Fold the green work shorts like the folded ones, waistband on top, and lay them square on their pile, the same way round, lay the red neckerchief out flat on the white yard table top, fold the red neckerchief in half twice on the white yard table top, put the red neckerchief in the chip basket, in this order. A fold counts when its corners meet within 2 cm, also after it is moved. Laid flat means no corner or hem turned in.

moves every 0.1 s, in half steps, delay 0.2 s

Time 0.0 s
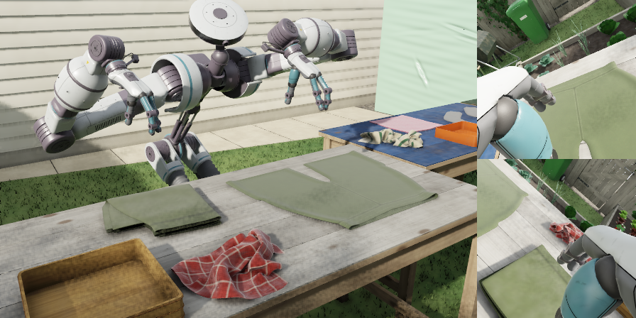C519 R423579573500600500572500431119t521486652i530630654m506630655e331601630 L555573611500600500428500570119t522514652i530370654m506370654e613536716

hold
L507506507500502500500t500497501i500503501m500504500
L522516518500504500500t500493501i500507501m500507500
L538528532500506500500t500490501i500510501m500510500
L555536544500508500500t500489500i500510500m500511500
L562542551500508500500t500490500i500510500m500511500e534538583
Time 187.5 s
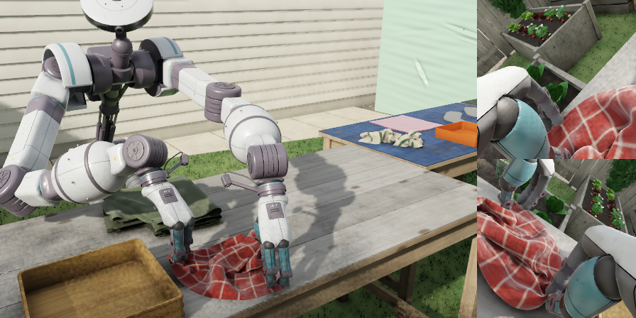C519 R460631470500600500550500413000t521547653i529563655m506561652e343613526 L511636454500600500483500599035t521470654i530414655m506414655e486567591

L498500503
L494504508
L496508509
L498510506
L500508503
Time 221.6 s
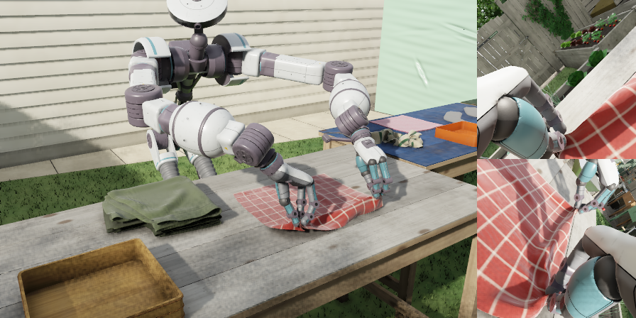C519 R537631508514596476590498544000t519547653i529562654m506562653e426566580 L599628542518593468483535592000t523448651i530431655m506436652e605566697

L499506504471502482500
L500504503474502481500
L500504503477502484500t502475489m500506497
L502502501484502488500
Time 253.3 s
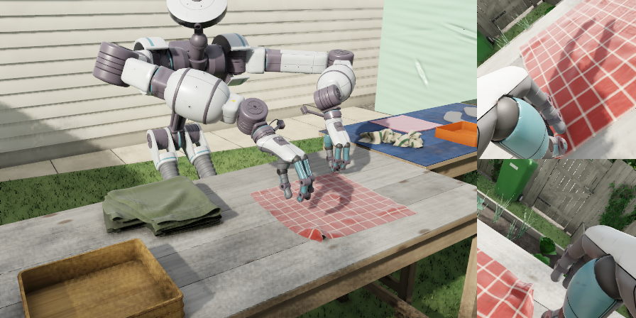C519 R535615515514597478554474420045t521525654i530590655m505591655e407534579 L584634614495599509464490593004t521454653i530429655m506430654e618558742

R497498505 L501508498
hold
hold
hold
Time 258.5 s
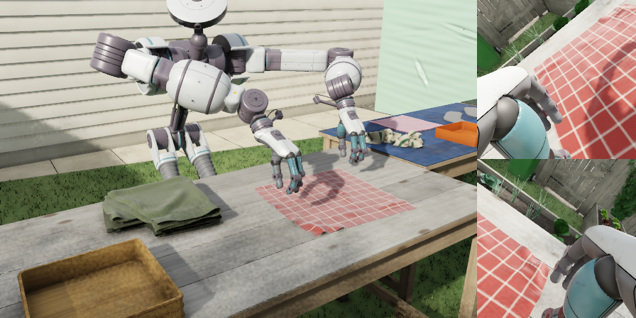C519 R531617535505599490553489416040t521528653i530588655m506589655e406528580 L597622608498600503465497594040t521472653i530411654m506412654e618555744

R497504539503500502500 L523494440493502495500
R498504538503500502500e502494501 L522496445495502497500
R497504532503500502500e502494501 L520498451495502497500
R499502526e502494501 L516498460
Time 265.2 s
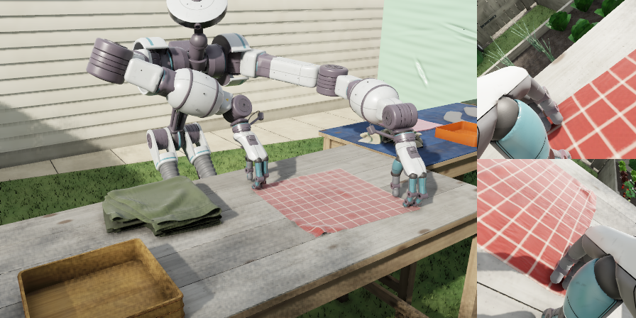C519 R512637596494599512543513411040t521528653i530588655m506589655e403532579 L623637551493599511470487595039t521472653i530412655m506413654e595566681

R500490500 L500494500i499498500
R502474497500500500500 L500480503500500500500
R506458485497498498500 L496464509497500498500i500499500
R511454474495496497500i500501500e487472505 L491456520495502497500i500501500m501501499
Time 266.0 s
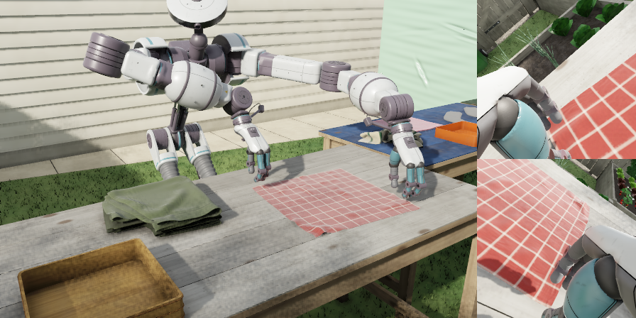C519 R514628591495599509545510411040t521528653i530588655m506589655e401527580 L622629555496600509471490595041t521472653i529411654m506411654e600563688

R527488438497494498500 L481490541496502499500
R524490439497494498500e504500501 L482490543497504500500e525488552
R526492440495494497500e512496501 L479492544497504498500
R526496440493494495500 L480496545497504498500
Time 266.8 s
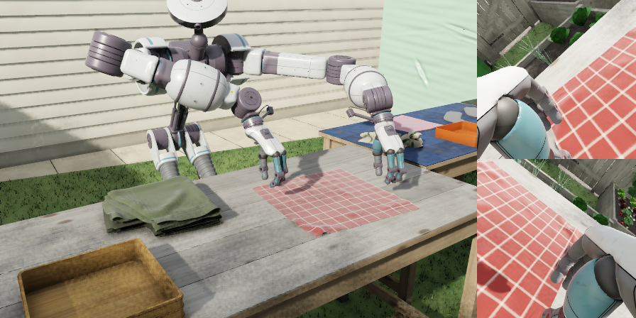C519 R524624566498600503553504415040t521528653i530588655m506589655e402527580 L614626571499600503475497597040t521472653i529411654m506412654e611560710

R522528452497496498500e520518497 L481522541500504500500
R516526460497496498500e512520496 L485524536498502499500
R511526471497496498500e510518497 L489520526
R508518479 L491512516
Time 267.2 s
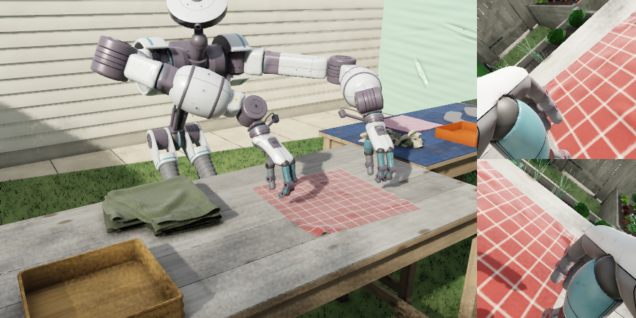C519 R529628555499600502557502418040t521528653i530588655m506589655e407531579 L610629580500600501477499597040t521472653i529411654m506412654e614561720

L494508508
R502504497
L502500501500502500500
L500500500
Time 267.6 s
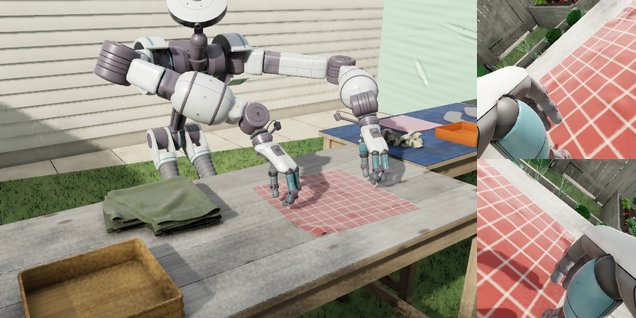C519 R531632550499600501558501419040t521528653i530588655m506589655e408534579 L608632584500600500477500597040t521472653i529411654m506412654e615562724

hold
R502506501 L497506500
R506516502 L496516502
R510524503 L496524502
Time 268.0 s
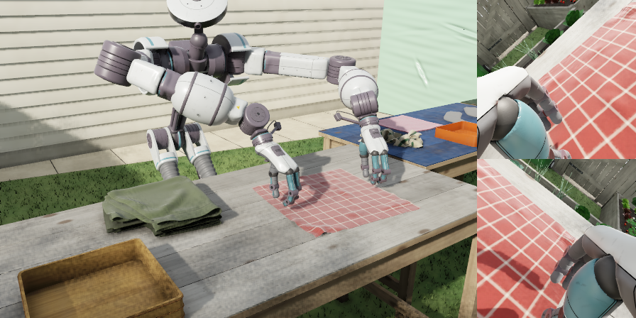C519 R531632550500600500558501419040t521528653i530588655m506589655e408534579 L608632584500600500478500598040t521472653i529411654m506412654e615562724

R510526503498498499500 L496528502499500502500
R509522501 L499522502
R503516500 L499514502
R500510500 L499508502
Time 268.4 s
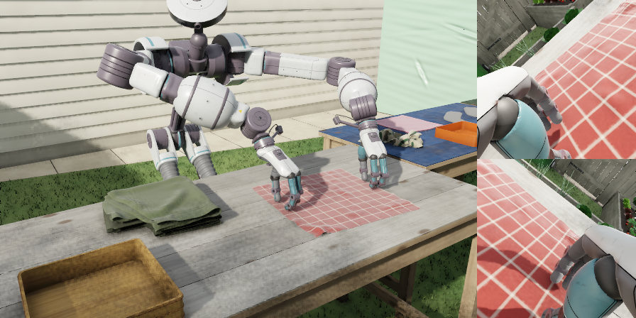C519 R533636550500600500558500419040t521528653i530588655m506589655e410536578 L608636584500600500478500598040t521472653i529411654m506412654e615564724

L500508500
L500510500
L501510498
Li501500500
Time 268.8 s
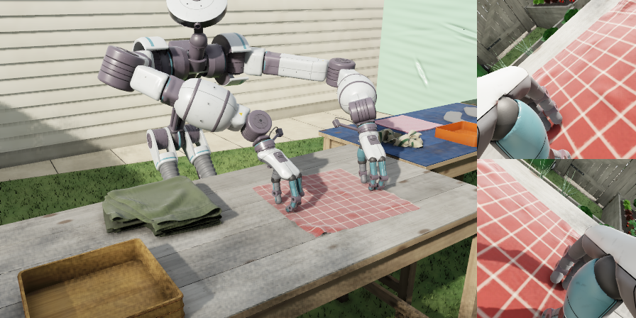C519 R533637550500600500559500419040t521528653i530588655m506589655e411538578 L607638585500600500478500598040t521472653i529411654m506412654e615565724

hold
Rt501499500 Lt501499501
Lm500499501
L500508500
R500510500
Rt501499501i500499500
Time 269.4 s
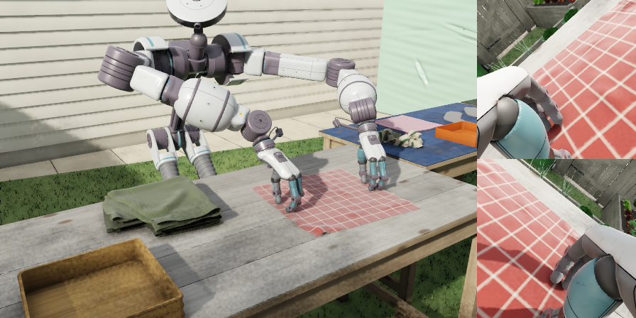C519 R533637550500600500559500419040t521528653i530588655m506589655e411538578 L607638584499600500478500598040t521472654i530412654m506412655e614565724

R500508500 Lm500499500
hold
Rt501498501 Lt502500500
Ri500501500
Rt501498500
hold
Rt501502500i500498500m500498500 Lt501497500i500501500m500501500
Rt500505500i500495500m500495500 Lt500494500i500504500m500505500
Ri500495500m500495500
Rt501505500i500495500m500495500 Lt500494499i500504500m500505500
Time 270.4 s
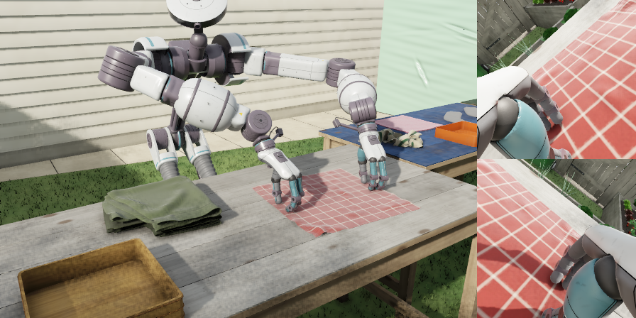C519 R533637550500600500559500419039t521528653i530588655m506588655e411538578 L607638584500600500478500598039t521472653i530412654m506412654e614565724

Rt501505500i500495500m500495500 Lt501493499i500504500m500505500
Rt501505500i500495500m500495500 Li500504500m500505500
Rt501506500i500494500m500495500 Li500504500m500505500
Rt500506500i500494500m500495500 Lt500496500i500504500m500505500
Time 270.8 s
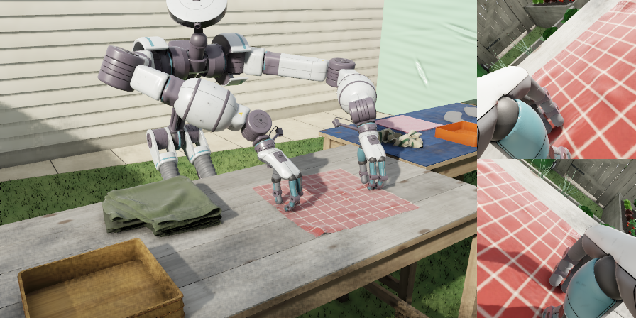C519 R533637551500600500559500419030t521531654i530582655m506582655e411538578 L607638585499600500478500598030t521468653i530417654m506418654e614565724

Rt500507500i500494500m500495500 L501510498t500496500i500504500m500505500
R500508497t500507500i500494500m500495500 Lt500495500i500504500m500505500
Rt500508499i500494500m500495500 Lt500494500i500505500m500505500
Rt501508499i500494500m500494500 L501510498t500493500i500505500m500505500
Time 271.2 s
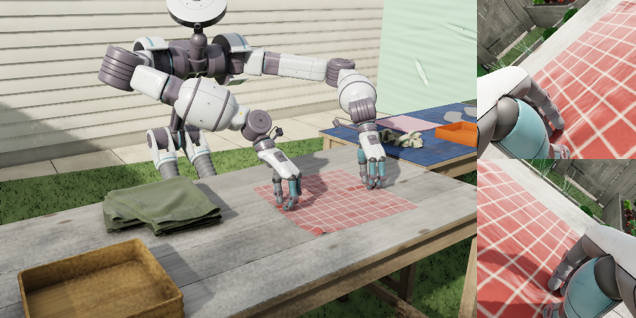C519 R533637551500600500559500419019t521536654i530575655m506576655e411538578 L607638585499600500478500598022t521465653i530422654m506424654e614565724

Rt500507500i500494500m500494500 Lt500492499i500505500m500505500
Rt500506500i500493500m500494500 L501510498t500491499i500505500m500505500
R500510500t500506500i500493499m500494500 Lt500491499i500505500m500505500
Rt500507499i500494498m500494499 L501508498i500505500m500505500
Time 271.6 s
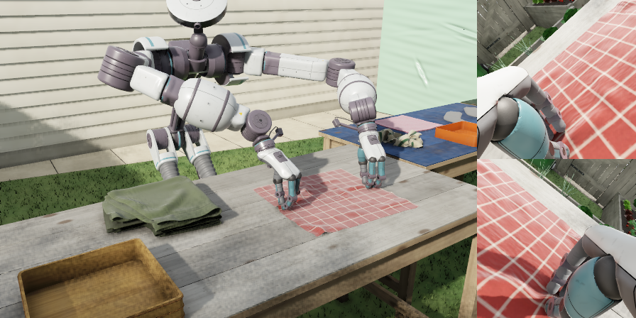C519 R533637550500600500559500419004t521544654i530568655m506569655e411538578 L607638585499600500478500598013t521463654i530427655m506430655e614565724

R500510497t500506499m500494499 Lt500493500i500505500m500505500
Rt501515495i499490496m501495497 Lt500493500i500505500m500505500
R498510499t503527490i499483493m501492496 L501510498t500493500i500506500
Rt504536485i499478490m501490494 Lt500491499i500505499
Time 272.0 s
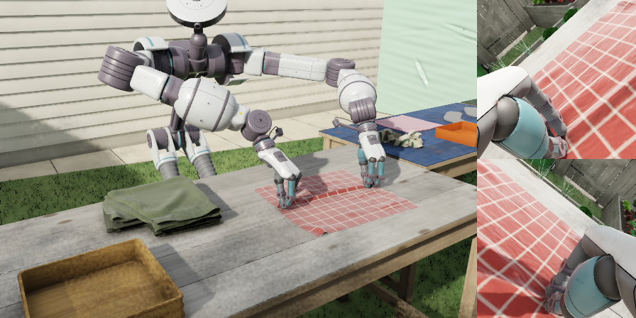C519 R533637550500600500559499419000t521545655i530563655m505563655e411538578 L607638585499600500478500598001t521456654i530433655m506436655e615565724

Rm501491495 Lt500493498i500502499m500502499
L501510498t501482494i499508497m500506497
Lt503471489i499514494m501509495
Lt504463484i498519491m501512493
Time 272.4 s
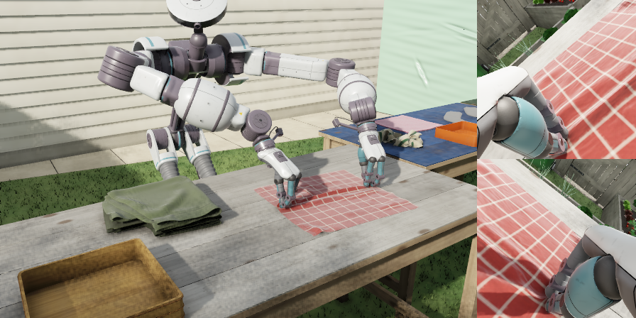C519 R533637551500600500559500419000t520546654i529563655m506561654e411538578 L607638585499600500478500598000t521454655i530440654m506438655e615565724

L503508500m501511494
Li497516492
L503508500
hold
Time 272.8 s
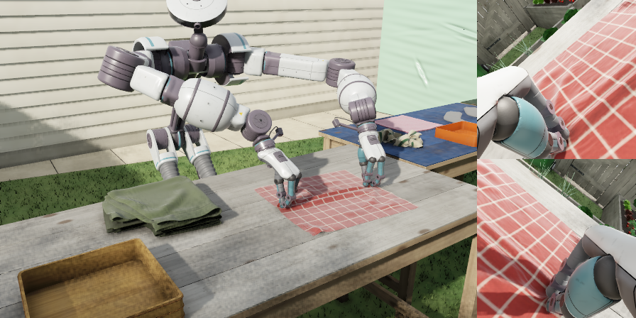C519 R533637551500600500559500419000t520546654i529563655m506561654e411538578 L607638585499600500478500598000t521450654i531441654m504440654e614565724

R498508496 L501510498t504467486
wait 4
R500510497 L503508500
hold
L503510500
hold
hold
R500508497
hold
hold
R498498499 L503500500
R498488499 L501488498
R500472497 L501472498
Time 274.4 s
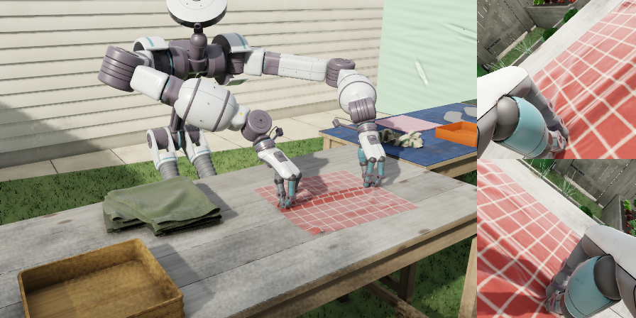C519 R533637551500600500559500419000t520546654i529563655m506561654e411538578 L607638585499600500478500598000t521450654i530439654m504440654e614566724

R498460499 L500458500
R500456500 L499456502
R500462500e495476504 L500460500
R500474500e498480503 L501472498
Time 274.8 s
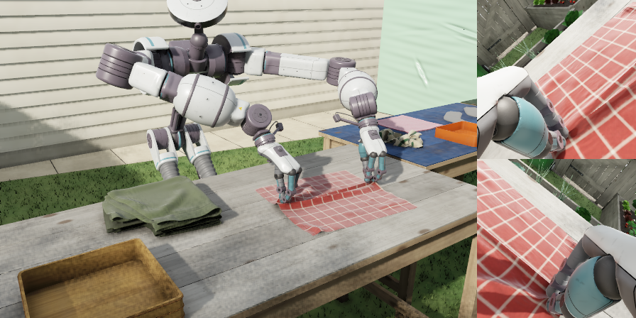C519 R533632550500600500559500419000t520546654i529563655m506561654e409536578 L607632584499600500478500598000t521449654i531439654m504440654e615564724

R501482498e499484504 L501480498e501490498
L499496502
hold
hold
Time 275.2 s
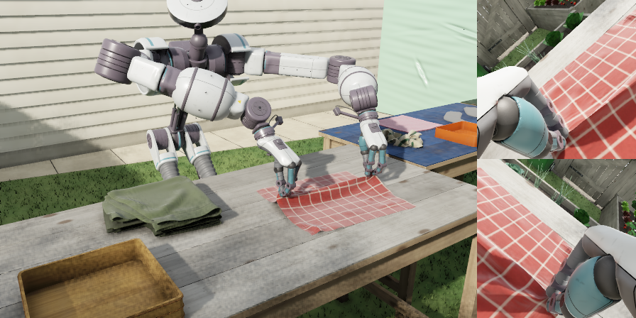C519 R533627550500600500559500419000t520546654i529563655m506561654e409532579 L607627585499600500478500598000t521449654i531439654m504440654e615562725

hold
R500500500
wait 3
R500502500500504500500t504530488i500481492m500496497 L501502498500498500500t504473488i498514493m502506496
R501506498500506500500t502508495i501504500m499511500 L501506498500496500500t502495496i500496499m501489500
R501508498500506500500t501482500i502522501m499528502 L500510497501494498500t501520500i501474501m501474501
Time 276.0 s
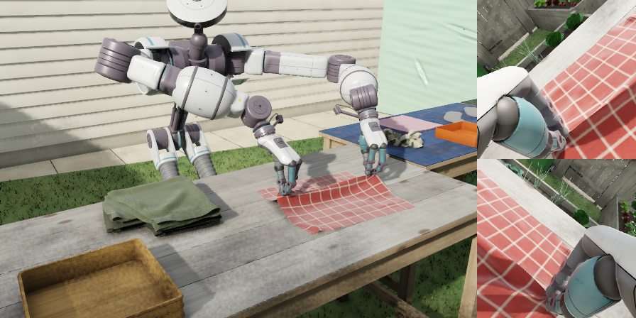C519 R533626550500600500559500419000t520546654i529563655m506561654e409532579 L607627584499600500478500598000t521449654i531439654m504440654e615561725

R502510497500506500500t503475500i502528500m500532501 L501510496501494498500t501528500i501469500m501469502
R502508497500506500500t501470501i501525499 L501510496t500531501i500474500m501478500
R501510496502506501500t500485500i500516499 L502510497500496500500t500517500i499486499m500487499
R500510497500506500500i500507499m500504500 L502510497500494500500m500494499
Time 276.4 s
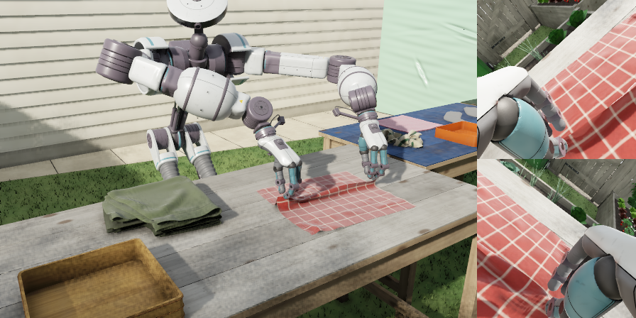C519 R533628550500600500555500417027t521535653i530581656m505585655e410533579 L608628584500600500475500597024t522463653i531418655m505417655e615562724

R501510498500506500500i500503500 L502510497500492500500t500502500i500498500
R501510498500506500500 L502510494500494500500
R502510497500506500500 L502512494500494500500
R502512497500506500500 L502512494500494500500
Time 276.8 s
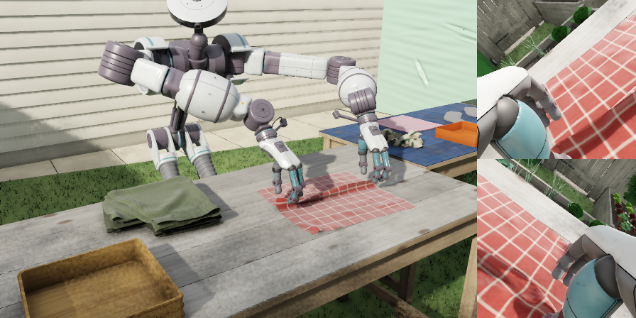C519 R534629549500600500552500414055t521520653i530596655m506596655e411534579 L608630583500600500471500596055t521480653i530404654m506404654e615563723

R502512497500506500500 L502512494500494500500
hold
R501504498
R500500500
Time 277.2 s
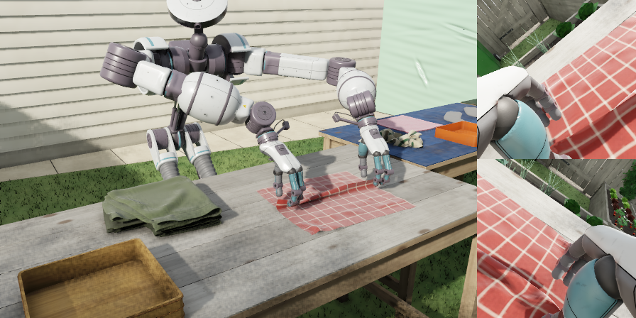C519 R534632549500600500548500412056t521520653i530596655m506596655e413535579 L608632582500600500467499594055t521480653i530404654m506404654e614564721

hold
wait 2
L499500502
R497504505503500502500 L497504508502498501500
R495508511505502503500 L495506514505496503500
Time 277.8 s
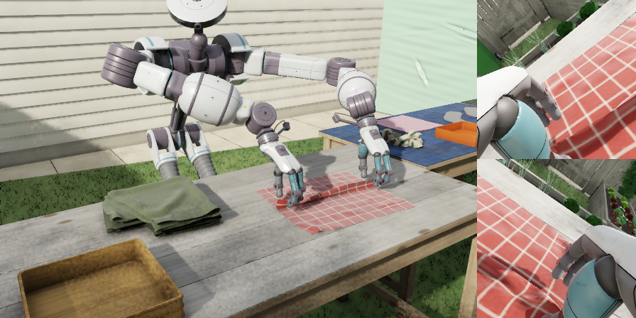C519 R534632549500600500548500412056t521520653i530596655m506596655e413536579 L608633582500600500467500594055t521480653i530404654m506404654e614564721

R494510513507502505500 L495510514508496503500
R496512509507502505500 L495512511508498503500
R497518505508500503500 L497518505508500503500
R499526502508500503500 L499522504507500505500
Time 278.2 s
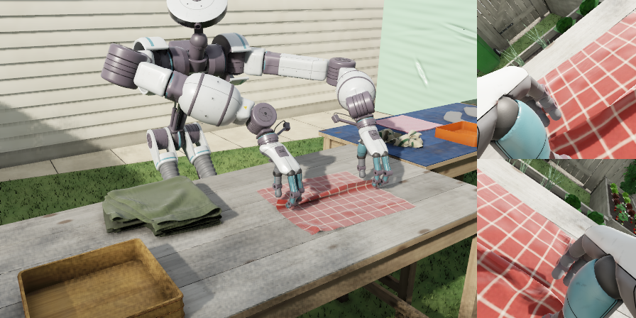C519 R533633550498600503547503412056t521520653i530596655m506596655e413536579 L608634584498600503465497594055t521480653i530404654m506404654e614564722

R498522499 L500520503
R500512500 L499512502
L500506500
hold
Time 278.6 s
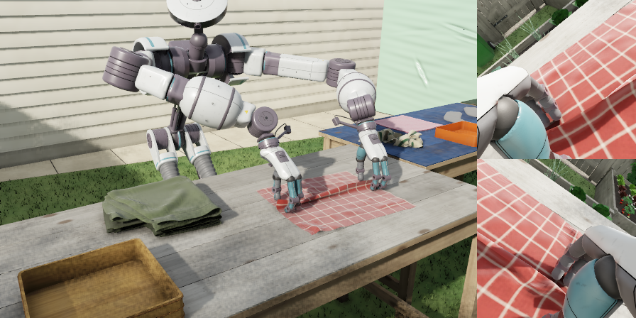C519 R533637551496600507546508412055t521520653i530595655m506596654e414538578 L607637585496600507465492593055t521480653i530404654m506404654e614565720

hold
L500506500m500500501
L500508500
hold
Lm500499501
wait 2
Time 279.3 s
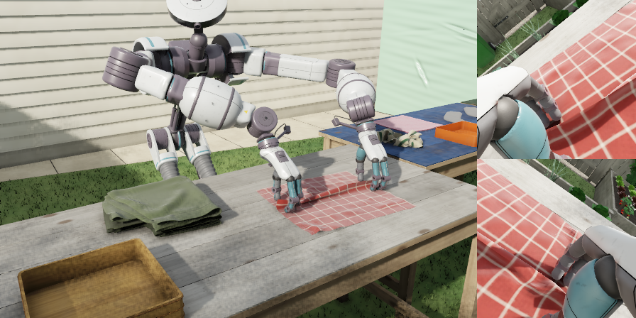C519 R533637551497600507546508412055t521520653i530596655m506596654e414538578 L607637585496600506465493593055t521480653i530405654m506405654e614566721

hold
hold
Lm500498501
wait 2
R500506500507500505500t500505500i500496500m500497500 L501506498508500503500t500496500i500503500m500503500
R500504500510500507500t500506500i500495500m500495500 L501504498511500505500t500495500i500504500m500505500
R501504498511500508500t500506500m500495500 L501506498514500505500t500495500i500505500
R500506497513500506500t500505500i500495500m500495500 L501506498514500505500t500496500i500504500m500504500
R500506500513500506500t500504500i500495500m500495500 L501506498514500505500t500496500i500504500m500504500
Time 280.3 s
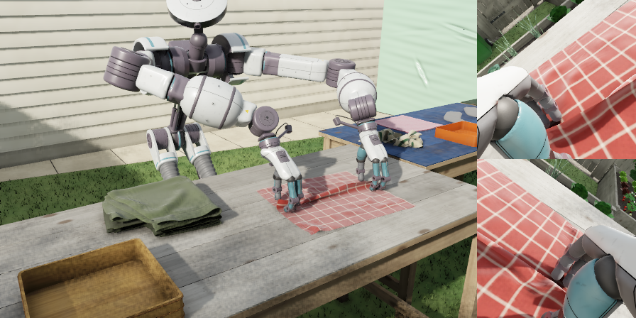C519 R533636551495599510546512412049t521524654i530594655m506592654e415538578 L607637585495599510465489593049t521477653i530407654m506408654e613565719

R500506500513500506500t500504500i500495500m500495500 L501506498514500505500t500496500i500504500m500504500
R500508500511500508500t500504500i500495500m500495500 L501508498514500505500t500496500i500504500m500504500
R500508500511500508500t500505500i500495500m500495500 L500508500514500505500t500496500i500504500m500504500
Rt500505500i500495500m500495500 Lt500496500i500504500m500504500
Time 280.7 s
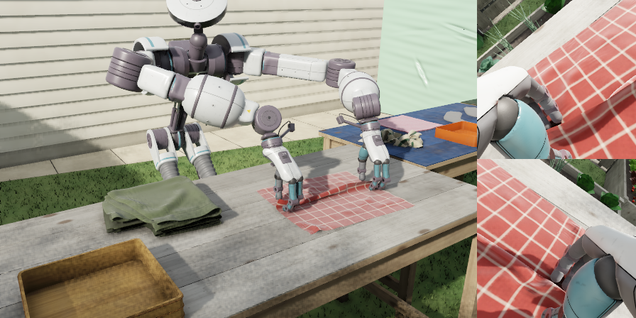C519 R533636551491598518546520413039t521529654i530590655m506586654e416539578 L607637585492598518465480592040t522472653i530410654m506413654e612564715

R498510503505500503500t500505500i500495500m500495500 Lt500496500i500504500m500504500
Rt500505500i500495500m500495500 L500510503504502501500t500496500i500504500m500504500
Rt500505500i500496500m500495500 Lt500496500m500504500
R499510502t500505500i500496500m500495500 L500510500t499496500i500503501m500504501
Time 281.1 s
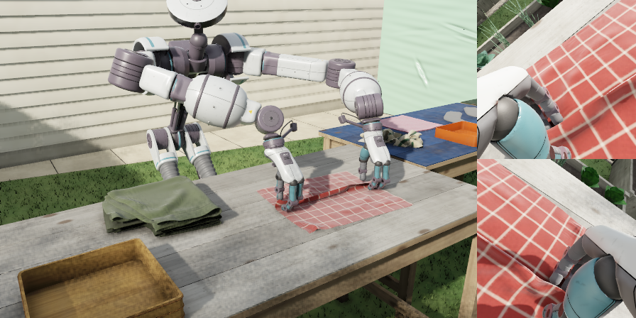C519 R533636551489597521545524414027t522535654i530583654m506580654e418539579 L607637585490597522465476591031t522468653i530415654m506418654e611564712

Rt500505500i500496500m500495500 Lt499496500i500502501m500504500
Rt500505500i500496501m500495500 Lt500496500i500503501m500505500
R498508503t500505500i500497501m500495500 Lt500495500i500504500m500506500
Rt499505500i500496501m500495500 L500512503t500495500i500505500m500505500
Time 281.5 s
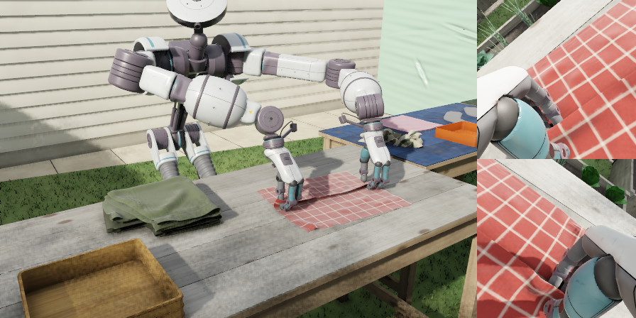C519 R533637551489597522545524414015t522541654i530578654m506574655e418539579 L607637585490597522466475591021t521463653i530419655m506423655e611564711

R498510503t499505500i500494500m500495500 Lt500495500i500505500m500505500
Rt500506500i500494500m500495500 Lt500495500i500504501m500506500
Rt500506500i500494500m500495500 Lt500495500i500504501m500505500
R499508502t500506500i500495500m500495500 Lt500495500i500504500m500505500
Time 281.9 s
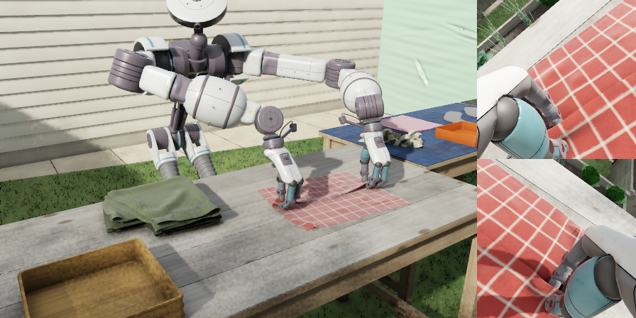C519 R532637552489597522545524414003t521546654i530571655m506568655e418539579 L607637585490597523466475591009t522457653i530426654m506429655e611564711

Rt500508499i500494499m500494499 L499510502t500495500i500506500m500506500
Rt500504499i500492499 Lt500495500i500506500m500506500
R500510503t501510497i500494498m500496498 Lt500493499i500505500
Rt502523492i499486495m501492496 L500510500t500497499i500507499m500504499
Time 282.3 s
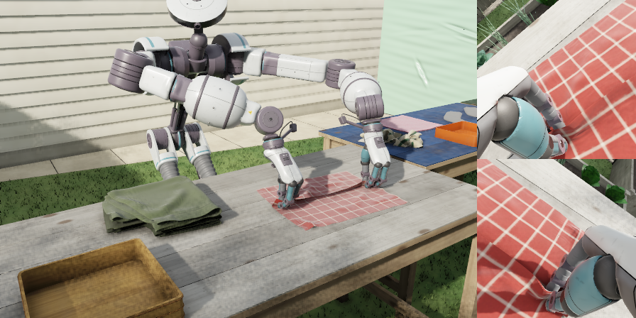C519 R532637552489597522545524414000t521548655i530568656m505565656e418540579 L607638585490597523466475591000t521454654i530432655m506435655e611564711

Rt504535486i499480491m501489494 Lt500489497i500506498m500505498
R499506502t505539484i499480490m501487494 Lt502477493i499513495m501508496
Lt503466487i499519492m501511494
Rt506539484 Lt504463485i499521490m501513493
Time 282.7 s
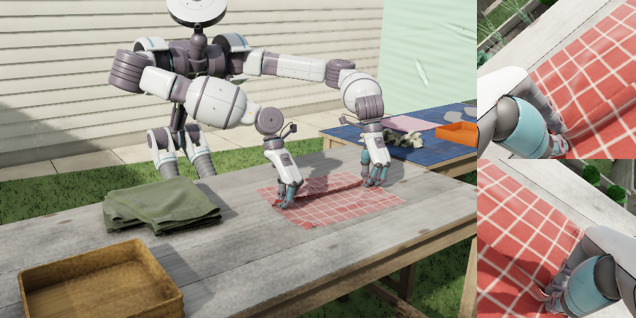C519 R532637552489597522545525414000t520547655i531562655m505563655e418540579 L607638585490597523466475591000t521455655i530435655m505437656e611565711

hold
Rm503487493
Li502521491
Lt507464485
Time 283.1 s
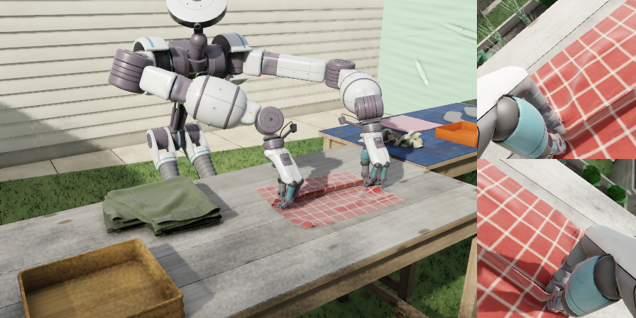C519 R532637552489597522545525414000t518549654i530564655m504563656e418540579 L606638585490597523466475591000t518453654i526435655m503438655e611565711

hold
Lm504511494
hold
R500502497 L503502502498500499500
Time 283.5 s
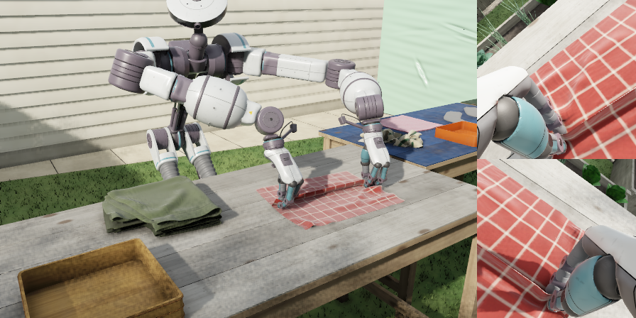C519 R532637552489597522545525414000t519549654i530564655m506564656e418540579 L607638585490597523466475591000t519453654i528435655m503438655e611565711

R498490499496500499500e494486501 L503492502494500498500
R498474499491498496500e487478501 L503476502491500496500m501512493
R497458498489498495500e482468502 L502458501488500496500e510482524
R495448497489500495500 L502446501488500496500e509478526
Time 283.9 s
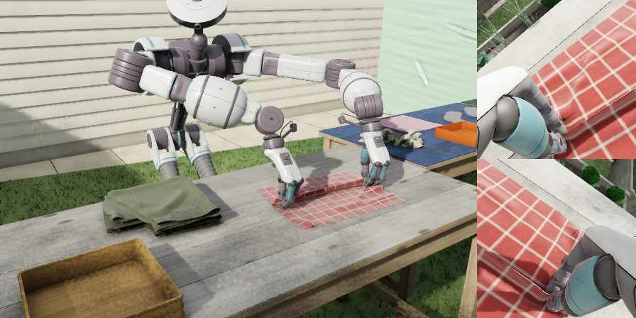C519 R533636552489597521545523414000t519549654i530564655m506564656e418539579 L607637585490597521466477591000t520453654i529435655m506438655e611564712

R496444495489500495500 L501444498488498496500e508476520
R497450493491498496500 L502450497491498496500
R498452486492498497500 L503450492492498494500
R498450482492498497500 L501450488493498495500
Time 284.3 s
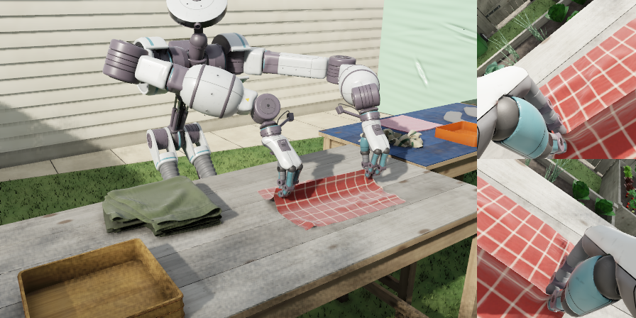C519 R532626552493599513546515413000t519549654i530564655m506564656e415533579 L606627584493599513465485592000t520453654i529435655m507438655e613561717

R498450479492498497500 L498452486493500495500
R498452479493498495500e485476504 L499450484493500495500
R497452476493498495500 L500450483493498495500
R497452473493498495500 L500452483493498495500
